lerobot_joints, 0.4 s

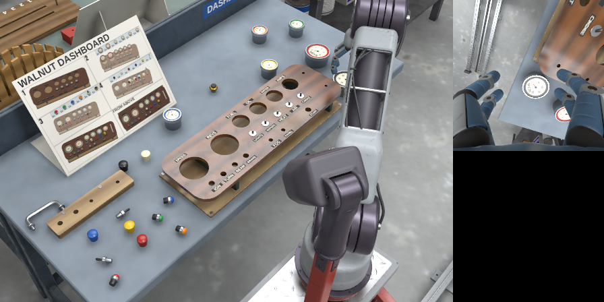R joints 58 42 80 -1 59 -85, 605 -555 137, -1 1 -100, 90 44 -1, 94, tips 18 -55 146, 18 55 146, -18 55 146, -18 -55 146. Torso joints 441. Base. Camera -2 627 1184, 47 -48 -74, -72 -69 0
{"j1.pos": 58.5, "j2.pos": 41.7, "j3.pos": 79.9, "j4.pos": -0.5, "j5.pos": 59.1, "j6.pos": -84.6, "grip.pos": 74, "thumb_x.pos": 18.4, "thumb_y.pos": -54.9, "thumb_z.pos": 146.4, "index_x.pos": 18.4, "index_y.pos": 55.0, "index_z.pos": 146.2, "middle_x.pos": -18.4, "middle_y.pos": 54.9, "middle_z.pos": 146.2, "ring_x.pos": -18.4, "ring_y.pos": -54.9, "ring_z.pos": 146.3, "t1.pos": 441.4, "forward.pos": 0.0, "left.pos": 0.0, "turn_left.pos": 0.0}

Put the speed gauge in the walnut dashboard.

{"j1.pos": 57.0, "j2.pos": 53.5, "j3.pos": 65.5, "j4.pos": -0.2, "j5.pos": 61.4, "j6.pos": -68.5, "grip.pos": 75, "thumb_x.pos": 18.4, "thumb_y.pos": -55.0, "thumb_z.pos": 146.3, "index_x.pos": 18.4, "index_y.pos": 55.4, "index_z.pos": 146.2, "middle_x.pos": -18.4, "middle_y.pos": 55.4, "middle_z.pos": 146.2, "ring_x.pos": -18.4, "ring_y.pos": -55.4, "ring_z.pos": 146.2, "t1.pos": 441.5, "forward.pos": 0.0, "left.pos": 0.0, "turn_left.pos": 0.0}
